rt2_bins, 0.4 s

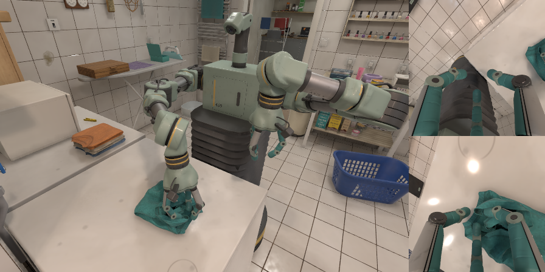R 596 147 887, 9 23 -97, -1 -97 -23, 30, tips 0 -22 147, 20 12 146, -20 11 146. L 373 257 1010, 0 0 -100, 98 -17 0, 44, tips 0 30 147, 26 -15 147, -26 -15 146. Base. Camera 905 396 1368, -73 -46 -51, -55 83 2

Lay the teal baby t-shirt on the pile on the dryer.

0 128 133 134 130 128 128 200 128 127 128 128 128 128 128 128 128 128 128 128 128 128 128 176 128 128 128 128 128 128 128 128 128 128 128 128
